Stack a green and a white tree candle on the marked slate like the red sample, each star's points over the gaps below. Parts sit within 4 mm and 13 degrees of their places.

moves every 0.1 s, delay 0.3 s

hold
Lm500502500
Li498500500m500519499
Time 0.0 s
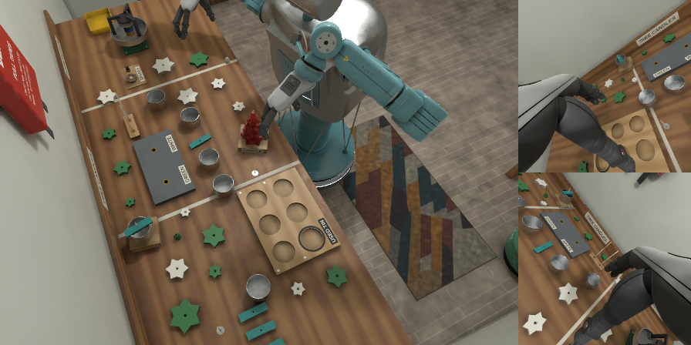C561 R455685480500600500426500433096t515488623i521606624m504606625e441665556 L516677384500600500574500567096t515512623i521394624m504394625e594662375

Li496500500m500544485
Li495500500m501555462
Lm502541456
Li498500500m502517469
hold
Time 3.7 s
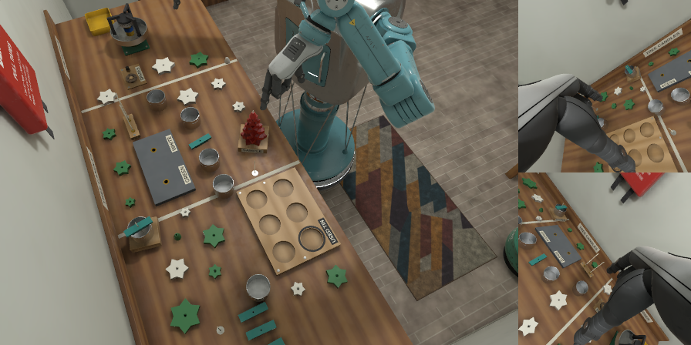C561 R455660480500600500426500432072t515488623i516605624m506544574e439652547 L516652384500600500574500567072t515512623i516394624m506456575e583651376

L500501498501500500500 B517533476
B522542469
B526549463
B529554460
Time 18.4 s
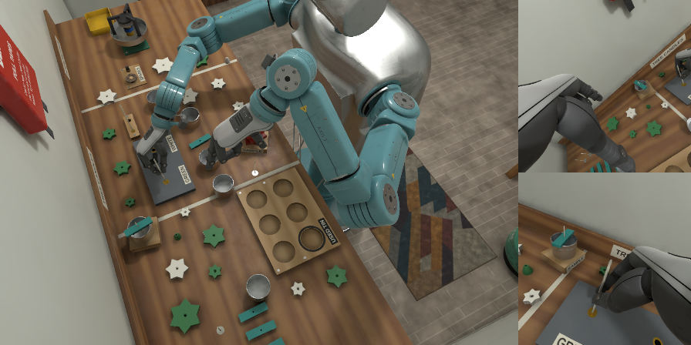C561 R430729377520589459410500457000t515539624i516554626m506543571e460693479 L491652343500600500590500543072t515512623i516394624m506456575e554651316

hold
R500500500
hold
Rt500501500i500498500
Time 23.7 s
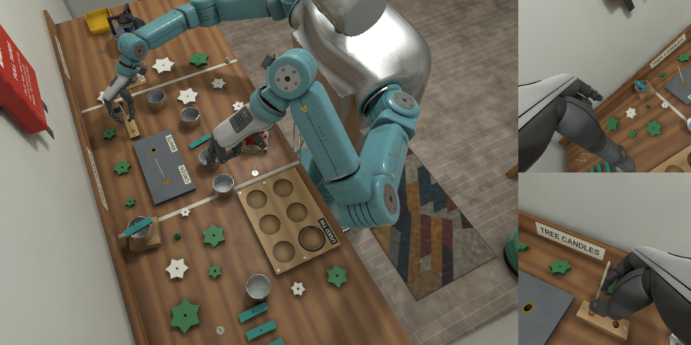C561 R395730426520589459410500457009t515529625i515564625m506543574e460690507 L491652343500600500590500543072t515512623i516394624m506456575e554651316

hold
Rt500505500i500496500
Rt500505500i500496500
Rt500505500i501496500
Rt500505500i501496500
Rt500505500i501496500
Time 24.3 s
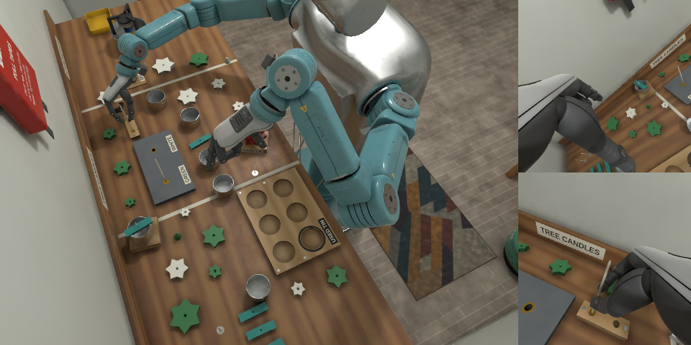C561 R395730426520589459410500457003t515534625i516560625m506544574e460690507 L491652343500600500590500543072t515512623i516394624m506456575e554651316

Rt500505499i500496500
Rt500502499i500499500
Rt500503499i500498499m500500499
Rm500500498
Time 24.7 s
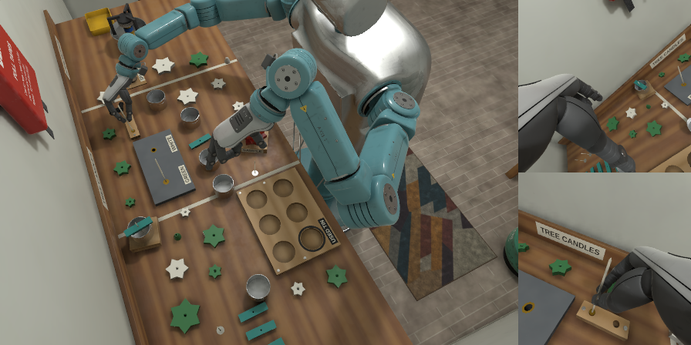C561 R395730426520589459410500457000t515539625i516556626m506544574e460690507 L491652343500600500590500543072t515512623i516394624m506456575e554651316

Rt500504499i500497499m500500497
hold
hold
R500498500
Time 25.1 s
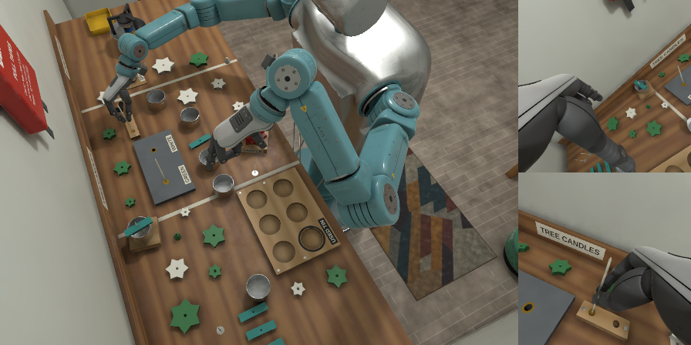C561 R395730426520589459410500457000t515541625i516556625m506544572e460690507 L491652343500600500590500543072t515512623i516394624m506456575e554651316

R500495500
R500491500
R500488500e498491502
R500487500
R500488500
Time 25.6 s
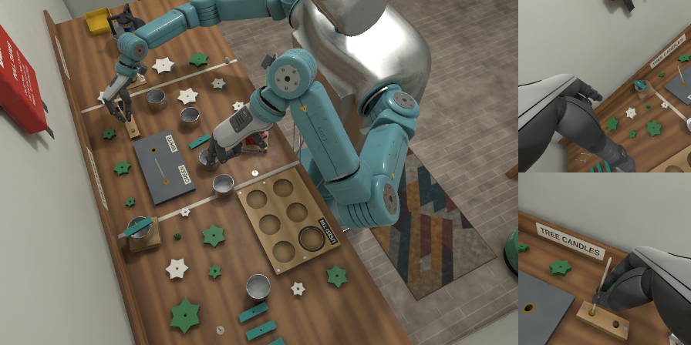C561 R395729426520589459410500457000t515541624i516556626m506544571e460690507 L491652343500600500590500543072t515512623i516394624m506456575e554651316

R500493499
hold
R500500500
hold
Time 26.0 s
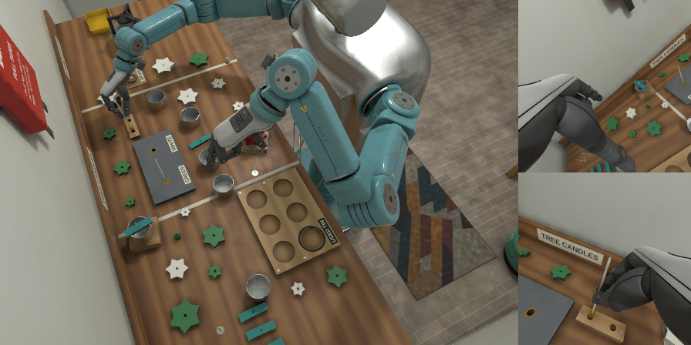C561 R395724426519589459410500457000t515541624i516556626m506544571e459687508 L491652343500600500590500543072t515512623i516394624m506456575e554651316

hold
R502500499 L498507494501498501500t500495501i500505501e507502496
R504500497 L496515487502496502500t500489501i500511501e516503492
R508500493 L493525477503494503500t500489501i500512501e524506489
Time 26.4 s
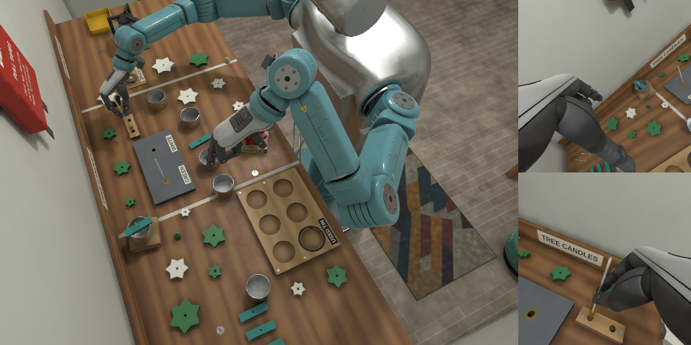C561 R395723426520589459410500457000t515541624i516556626m506544571e459687508 L491652343500600500590500543072t515512623i516394624m506456575e554651316

R512500489 L490533471503492503500t500494500i500506500e524515488
R518500485 L489539467504491504500t500495500i500504500e520523489
R523500481 L488539466504491505500t500492501i500509501m500500499e520525490
R525500479 L489538466504491505500t500497500i500502500
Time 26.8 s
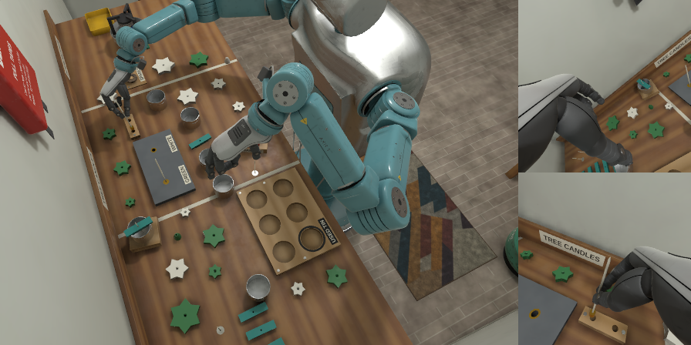C561 R397723425520589459410500457000t515541624i516556626m506544571e459687508 L489657338498600503588501548057t515503624i516405625m506456575e559653313

R525500480 L489539466504490504500
R521501483 L489539466504490504500
R516501487 L489539467504491505500
R510500492 L489539467504491505500
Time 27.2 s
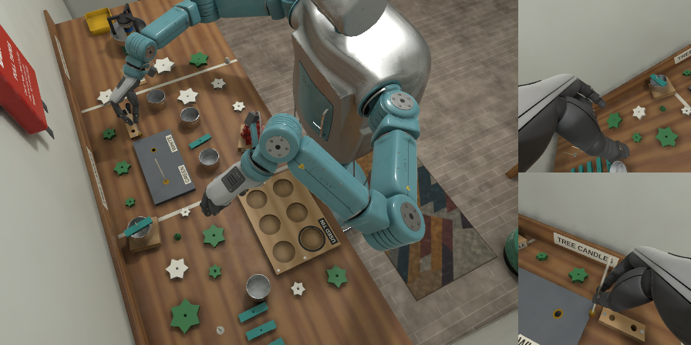C561 R406723417519589459410500457000t515541624i516556626m506544571e460687508 L484673324491599508581503559046t515496625i516412626m506456574e567662309

R505499496 L489539467503490504500
R502500498 L488539467503490504500
L489538467504491505500
L489538467504491505500
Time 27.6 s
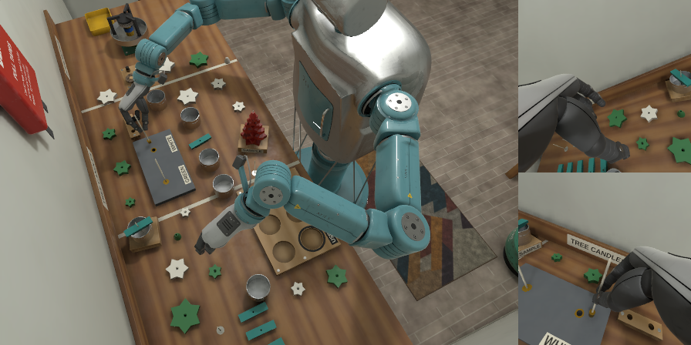C561 R413723412519589459410500457000t515541624i516556626m506544571e460688507 L479690310484598513572503570049t515497624i516410625m506456574e572670308

L489538466504490505500
L488539467504490504500
L489539467503490504500
L489538468503491505500
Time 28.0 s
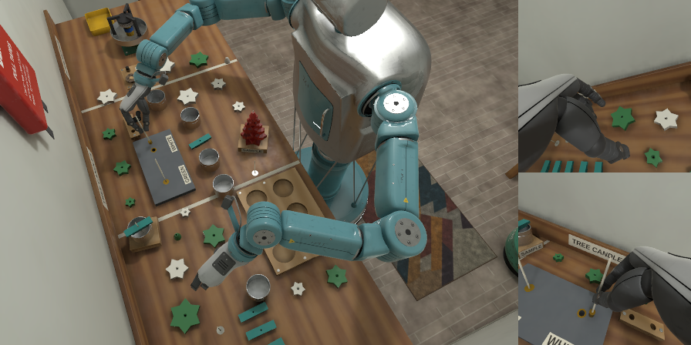C561 R414723411519589459410500457000t515541624i516556626m506544571e460688507 L474706296476596515561503579049t515497624i516409625m506456574e573677308

L489536469503491505500
L491529476503492504500
L493520484502495502500
L497509492501497501500
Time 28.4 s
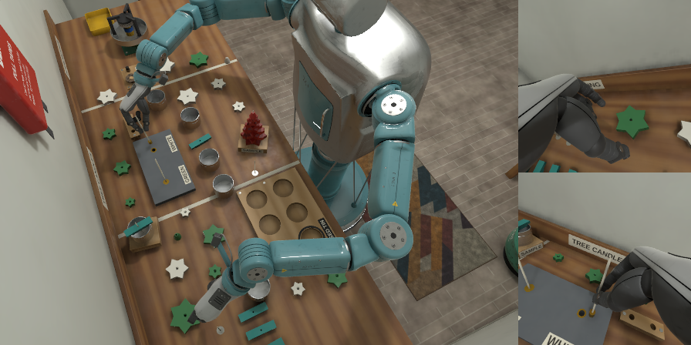C561 R414723411520589459410500457000t515541624i516556626m506544571e460688507 L469723282468593517549501587049t515497624i516409625m506456574e569684309

L499503497
hold
hold
hold
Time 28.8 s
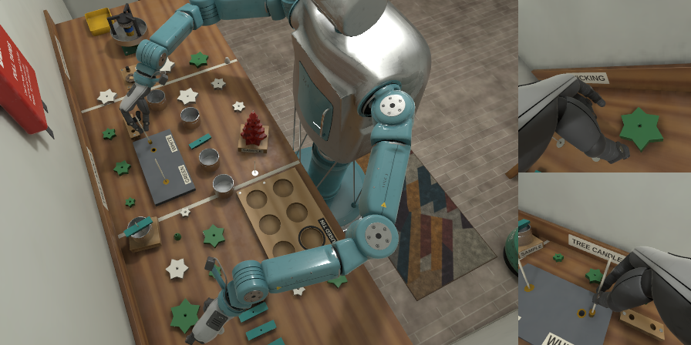C561 R414723411520589459410500457000t515541624i516556626m506544571e460688507 L466732274463591518542499591049t515497624i516409625m506456574e564688311

hold
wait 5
R500500499 L491504504
R501501498 L483508508499501500500
R502502497 L478512511
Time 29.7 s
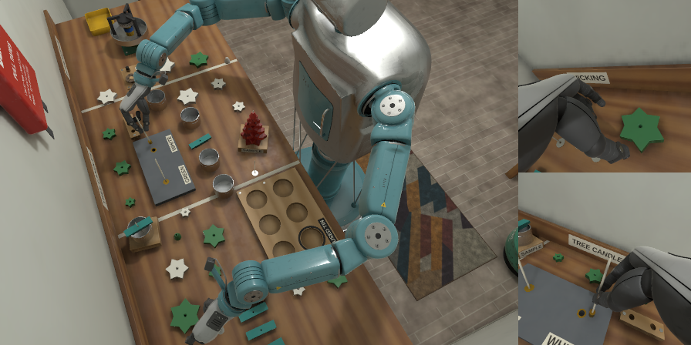C561 R414723411520589459410500457000t515541624i516556626m506544571e460688507 L466732274463591517542500591049t515497624i516409625m506456574e564688311

R503503495 L478514510
R503503494 L483517508e482504508
R503504493 L489518505
R503503494 L495518502
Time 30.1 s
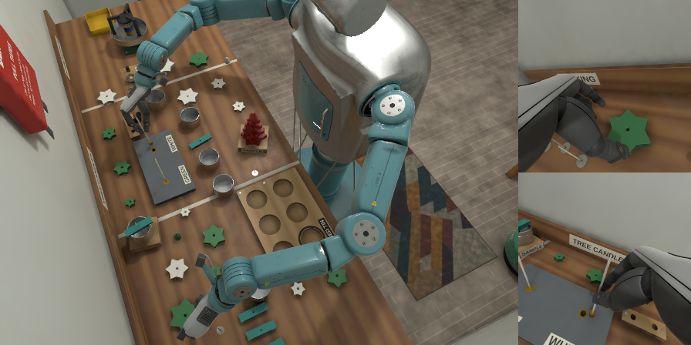C561 R414724410520589459410500457000t515541624i516556626m506544571e459688506 L459736277463591517543500590049t515497624i516409625m506456574e558689314

R503502495 L499518501
R502502496 L500514500
L500509500
R501501498 L500504500
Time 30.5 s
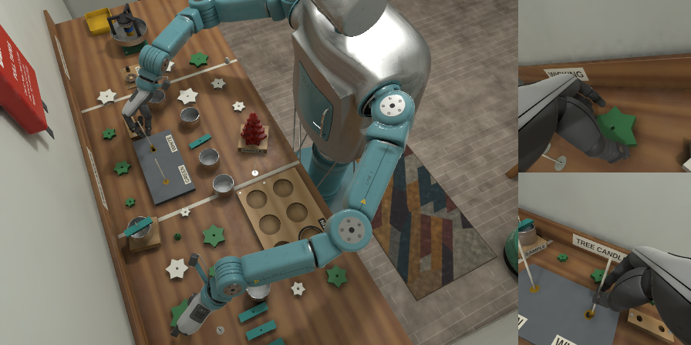C561 R415725408520589459410500457000t515541624i516556626m506544571e459689505 L455743279463591517543500590049t515497624i516409625m506456574e552692317

hold
R500500500
hold
hold
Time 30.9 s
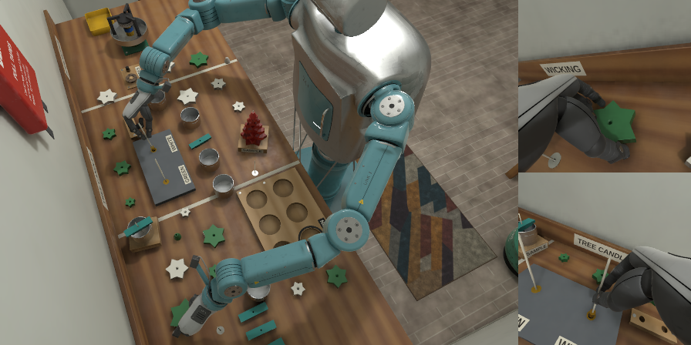C561 R416726407520589459410500457000t515541624i516556626m506544571e459690504 L455746279463591517543500591049t515497624i516409625m506456574e552693318

hold
R500501500
R500502500
R500503500
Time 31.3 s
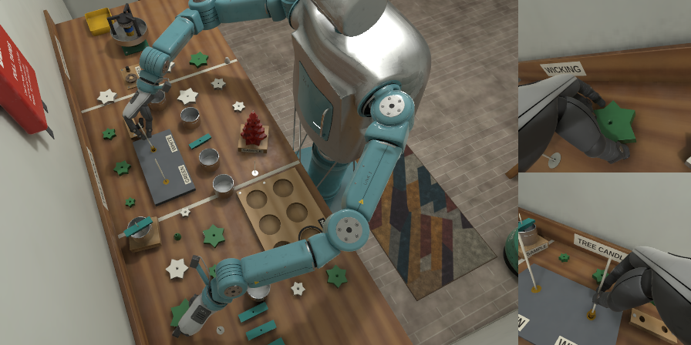C561 R416726407520589459410500457000t515541624i516556626m506544571e459690504 L455746279463591517543500591049t515497624i516409625m506456574e552693318

R500503500
R500503500
hold
R500501500
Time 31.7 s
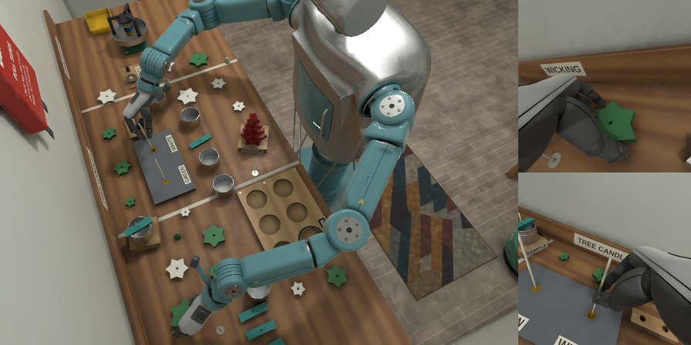C561 R416727407520589459410500457000t515541624i516556626m506544571e459690504 L455746279463591517543500591049t515497624i516409625m506456574e552693318

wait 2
R501503500
R501505500
R501505501
R501504501
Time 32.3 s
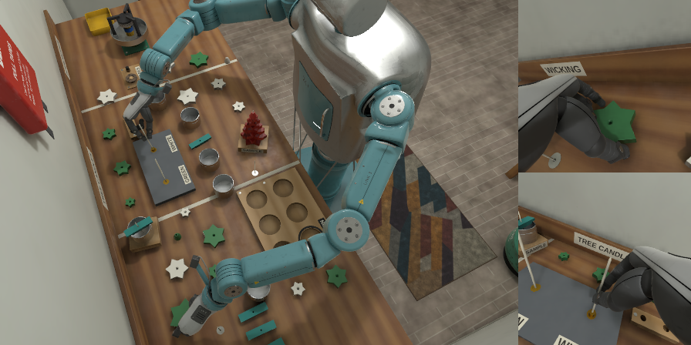C561 R416727407520589459410500457000t515541624i516556626m506544571e459690504 L455746279463591517543500591049t515497624i516409625m506456574e552693318

R501504501
hold
R500501500
hold
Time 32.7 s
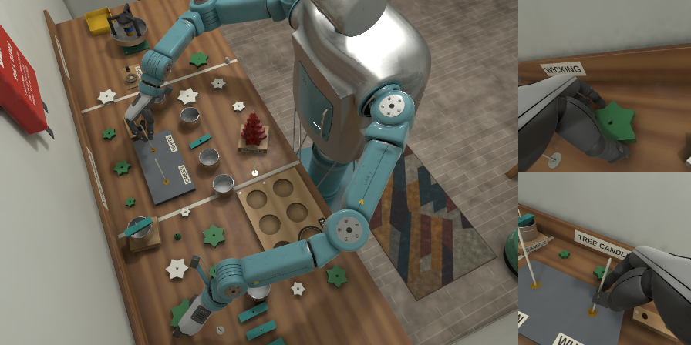C561 R416729407520589459410500457000t515541624i516556626m506544571e460691504 L455746279463591517543500591049t515497624i516409625m506456574e552693318

hold
Rt500501500i500498500 Lt500495500i500506500
Rt499500500i500501500
Rt500499500 Lt500495500i500506500
Rt500498500i500502500 Lt500495500i500506500
Rt500498500i499503500 Lt500496500i500505500
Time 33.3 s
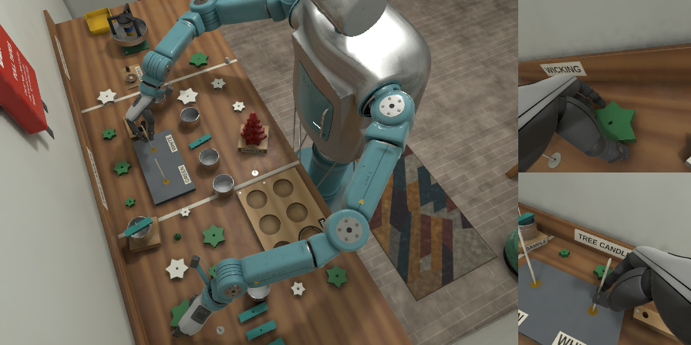C561 R416730407520589459410500457000t515541625i516556626m506544571e460692504 L455746279463591517543500591048t515496624i516411625m506456574e552693318

Rt500497500 Lt500501500i500501500
Rt500491500i499508500m500500501 Lt500497500i500504500
Rt500486500i499513500m500500502 Lt500492500i500508500m500500498
Rt501485500i500513500 Lt500488500i500511500m500500497
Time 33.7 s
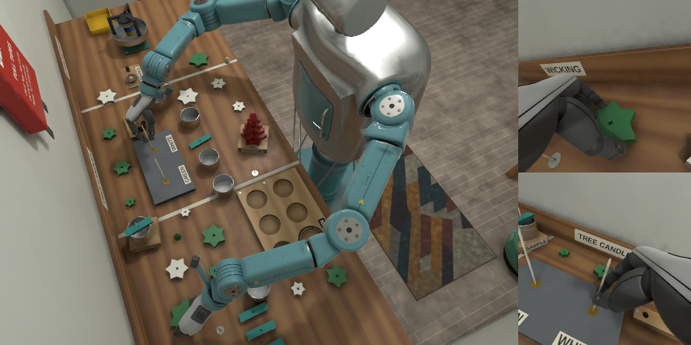C561 R416730407520589459410500457000t515539625i516558626m506544571e460692504 L455746279463591517543500591039t515491624i516417625m506456574e552693318

Ri500508500m500500502 Lm500500497
Lt501488499i501511499m500500497
Lm500500497
Lm500500497
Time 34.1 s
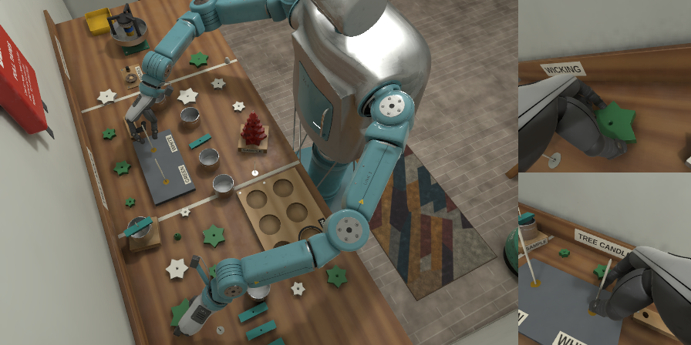C561 R416730407520589459410500457015t515526625i515570626m506544573e460692504 L455746279463591517543500591038t515491624i515419626m506456572e552693318

Lm500500497
R499498503 L500495500
R496496509 L500486500t500489499m500500497
R494493516 L498475507
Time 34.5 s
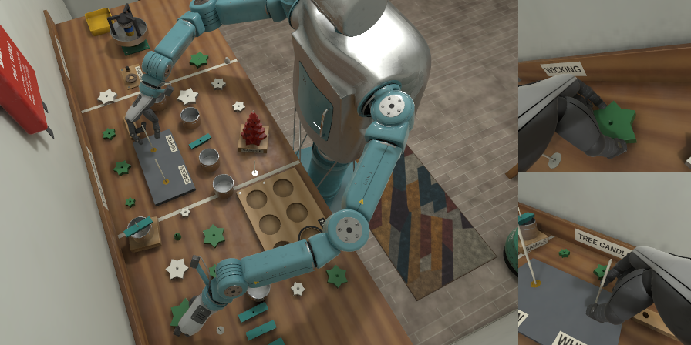C561 R416730407520589459410500457022t515521625i515573626m506544574e460692504 L455746279463591517543500591037t515490624i515419626m506456568e552693318

R494493522500499501500 L496468518m500500497
R497495529500497500500 L493468531
R503499538500495500500e509493534 L491474543
R508502545500493500500 L490479548500502500500
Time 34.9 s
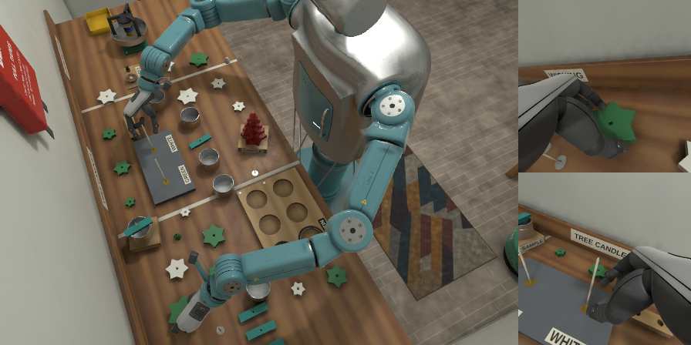C561 R415728412519589459410500457022t515521625i515573626m506544574e460691507 L455739281463591517543500591038t515490624i515419626m506456565e553692316

R510503550500492500500 L489481548500504500500e494493501
R510502551500492500500 L489482547501508500500
R510502551500492499500 L489482547501513500500
R510502551500492499500 L488481548501516500500
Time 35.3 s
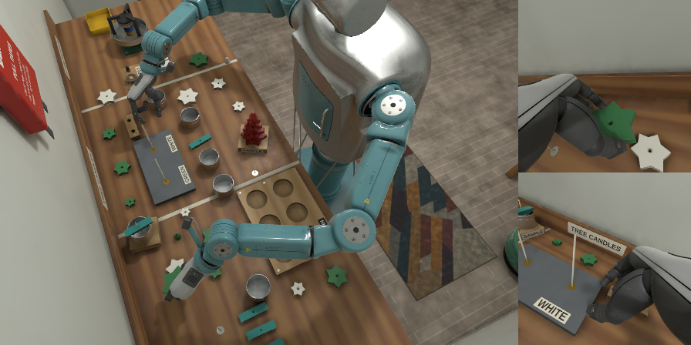C561 R416728428522589461413499450022t515521625i515573626m506544574e464688520 L451729299463591517544501590038t515490624i515419626m506456563e553689315

R510503551501492500500 L488481549500517500500
R510502551501492500500 L488480550500517500500e485492506
R510502551500492499500 L488480549500516500500e485491507
R510502552500492499500 L488480549501515500500e483491509
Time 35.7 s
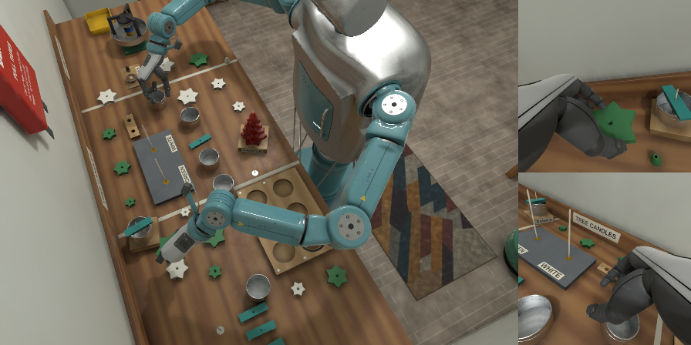C561 R421729450526589463420499440022t515521625i515573626m506544574e473685537 L446721319467591524560500580038t515490624i515419626m506456563e550687316

R510503552500491500500 L488481549501515500500e481492510
R510503551500491500500 L488481549500516500500
R510503551500492500500 L489481549500516500500
R510502551500492500500 L490482543501514500500
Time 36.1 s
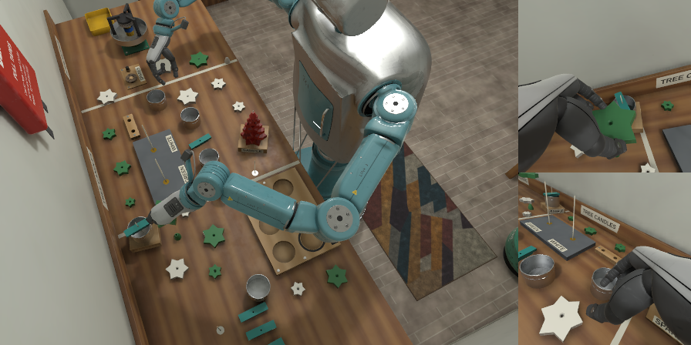C561 R425730472530589467427500432022t515521625i515573626m506544574e483680548 L441712340474591531577500564038t515490624i515419626m506456563e544683320

R511502551501492500500 L492487532501510500500
R510502550501492500500 L495493519500506500500
R510502550500492500500 L498497508500503500500
R509502544500492499500
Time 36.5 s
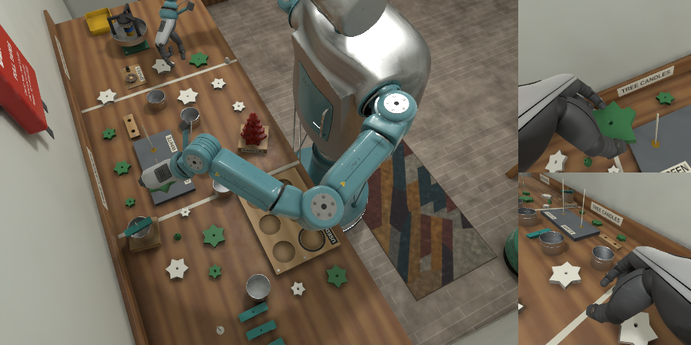C561 R430731494534589470435499424022t515521625i515573626m506544574e491675555 L437705360481591536589500546038t515490624i515419626m506456563e535680325

R507502533501494499500
R504502519
R502501508500499500500
R501500502500499500500
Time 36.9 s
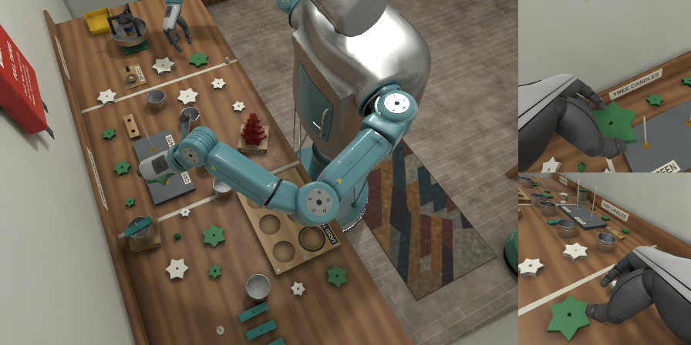C561 R434731514537589474444499417022t515521625i515573626m506544574e495671557 L437704363482591537590500543038t515490624i515419626m506456563e532679327

hold
hold
R507505495t500499500i500501500 L497502507
R514510491t500493500i500507500 L494504514
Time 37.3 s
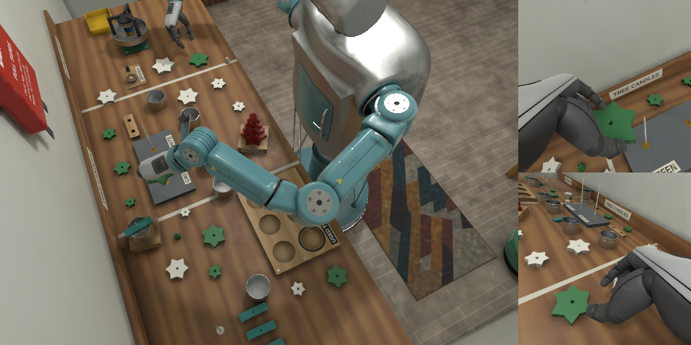C561 R435732517538589475446499416022t515521625i515573626m506544574e495671557 L437704363482591537590500543038t515490624i515419626m506456563e532679327

R518513489500501500500t500488500i500512500 L491505520
R518515488t500486500i500513500 L489504524
R514517490 L489504523e486497515
R508517494 L491504518500499500500
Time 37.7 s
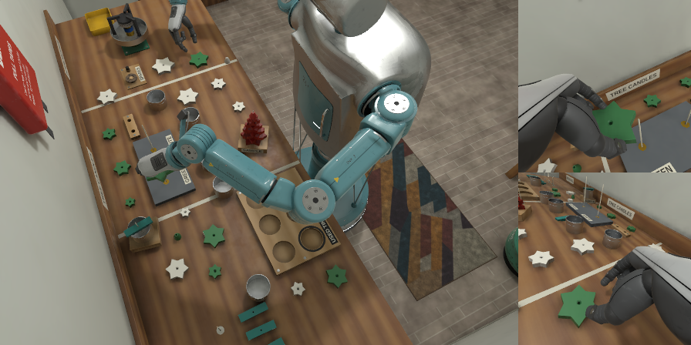C561 R438734515538589475446500416028t515517625i515577626m506544574e496669558 L435705367482591537590500543038t515490624i515419626m506456563e531680329

R504511497500500499500 L494503512
L496504507
L498505503
L500508501
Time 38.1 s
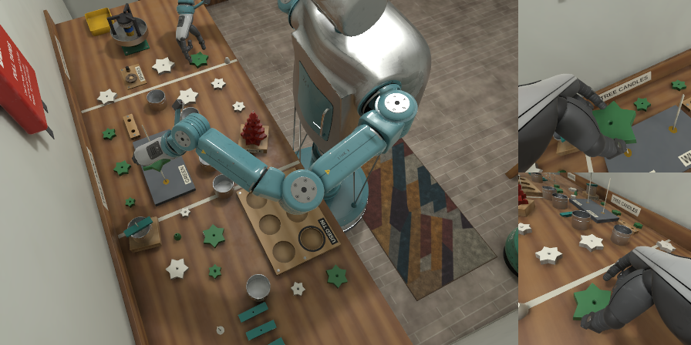C561 R443741511538589475445500416044t515506625i515587626m506544574e498668559 L431707376482591537590500543038t515490624i515419626m506456563e526679335

L501511500
L500514499
L500521499
R500501500 L500529500
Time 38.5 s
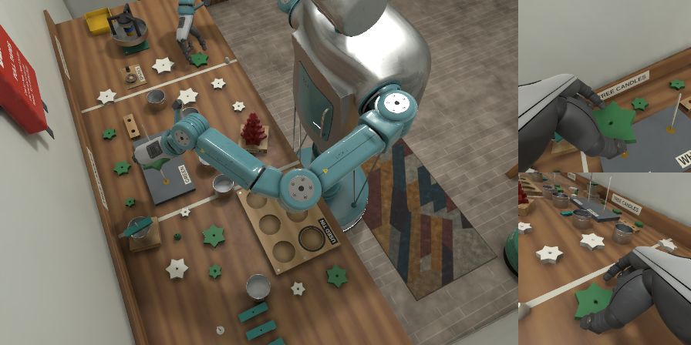C561 R444741511538589475445500416045t515505625i515587626m506544574e498668559 L430709377482591537590500544038t515490624i515419626m506456563e525681336

R500507500 L500534500
R500514500 L500534500
R500514500 L500534500e504514501
R500509500 L500534500
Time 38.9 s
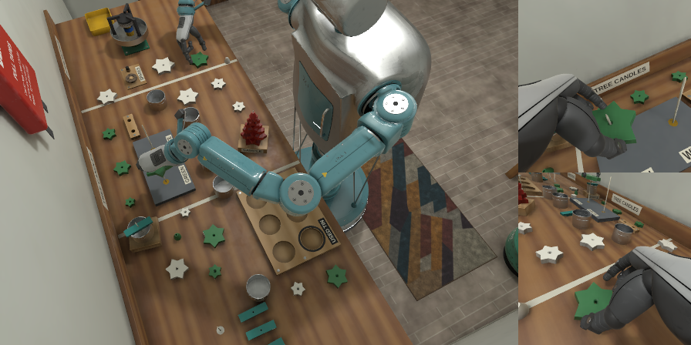C561 R443742511538589475445500416045t515505625i515587626m506544574e498668559 L430719377482591537590500544038t515490624i515419626m506456563e526686336

R500504501 L501533499
L501531500
L500523500
L500514500
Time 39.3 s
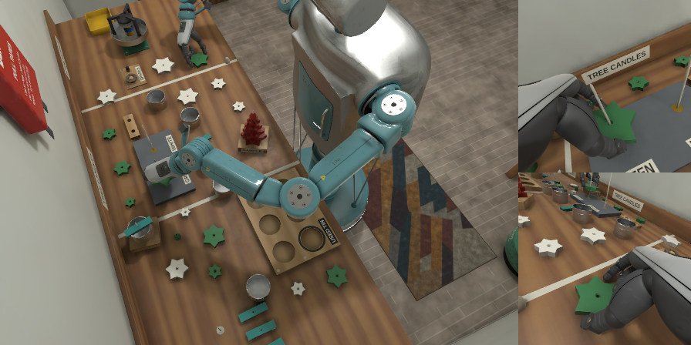C561 R444747511538589475445500416045t515505625i515587626m506544574e496670558 L430734377482591537590500544038t515490624i515419626m506456563e527692337

hold
hold
L500500500
hold
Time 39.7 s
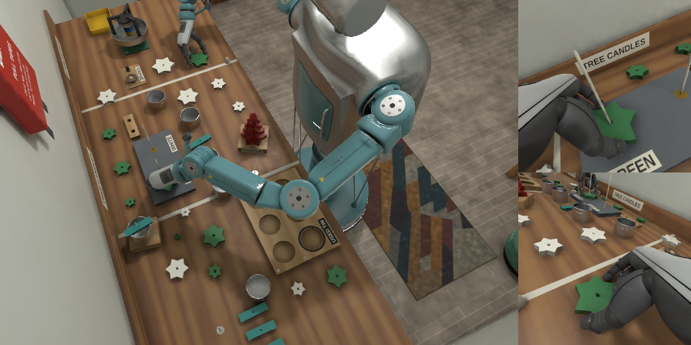C561 R444747511538589475445500416045t515505625i515587626m506544574e496670558 L430742377482591537590500544038t515490624i515419626m506456563e528697339

hold
Rt500504500i500497500 Lt501494500i500505500
Lt500499500i500500501
Lt500501500i500499500
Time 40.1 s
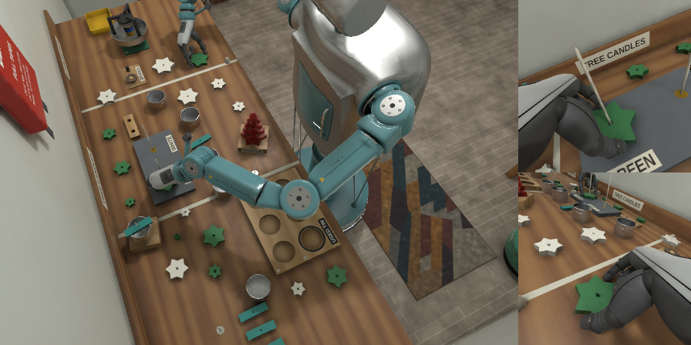C561 R444747511538589475445500416043t515507625i515586626m506544574e496670558 L430742377482591537590500544038t515490624i515419626m506456563e528697339

Rt500503500i500497500 Lt500502500i500499500
Rt500503500i500497500 Lt500502500i500498500
Ri500496500 Lt500503500i500497500
Rt500503500i500496500 Lt500507500i500491500m500501504
Rt500503500i500496500 Lt500505500m500500506
Rt500503500i500499500 Li500495499m500500506
Rt500502500i500497500 Lm500500506
Rt500506499i500493499m500500498 Lm500500505
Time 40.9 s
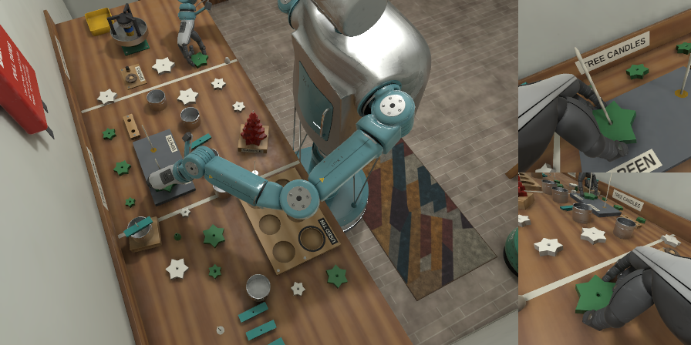C561 R444747511538589475445500416036t515511625i515581626m506544574e496670558 L430742377482591537590500544045t515495624i515413626m506456564e528697339

Rt501510499i501489499m500500497 Lm500500504
R500495499m500500497 L500496500
R500485499t500512499i501488499m500500497 L500488499
R500476495500502500500m500500497 L503477494
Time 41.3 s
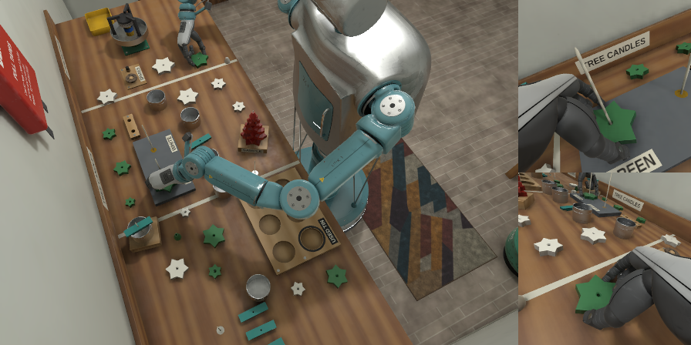C561 R444747511538589475445500416034t515512625i515580626m506544574e496670558 L430742377482591537590500544050t515498624i515408625m506457572e528697339

R499472486500504500500m500500497 L507466488e505482485
R497474472500507500500t501512499m500500497 L514467478500502500500e513482477
R496480459500510500500 L523480467501505500500e525489470
R495484451500513500500i501489498m500500497 L530494459501507500500
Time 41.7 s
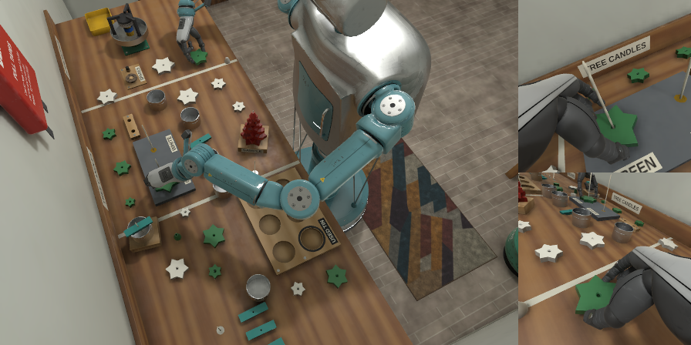C561 R443741511538589475444500417033t515513624i515578626m507544570e498668559 L431737376482591537590500544051t515498624i515408625m506457574e528695337

R495485448500514500500 L533500456501508500500
R496486448499513500500m500500497 L534504456502508500500
R496486448499513500500 L534505456502507500500
R495486448500514500500 L534505455501507500500
